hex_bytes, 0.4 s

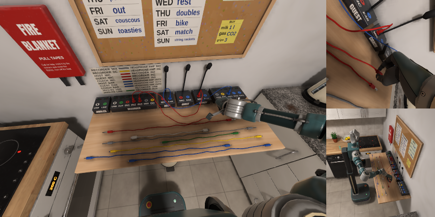R 339 555 415, 42 90 10, -16 -3 99, 2, tips 14 34 124, 16 59 124, 7 44 65, -10 42 58, -21 41 53. Base. Head -7 52. Camera 1541, 0 78 62, 100 0 0

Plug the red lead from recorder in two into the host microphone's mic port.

A578255E475781D787FFF800800800800800800800800800800800800800800800800800800800800
